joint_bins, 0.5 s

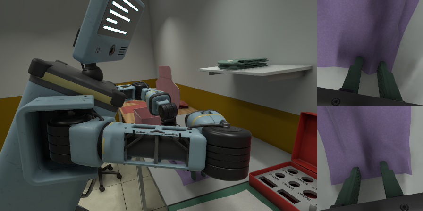R joints 114 32 -97 110 82 -81 -15, 454 -106 14, -1 2 -100, 100 6 -1, 32. L joints 118 33 -102 116 82 -79 -3, 426 113 14, 0 0 -100, -100 -5 0, 25. Torso joints 355. Base. Camera 149 -725 466, 26 94 -24, 95 -29 -10

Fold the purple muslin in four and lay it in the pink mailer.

128 129 127 134 126 127 133 107 128 129 128 132 127 128 131 85 128 128 128 128
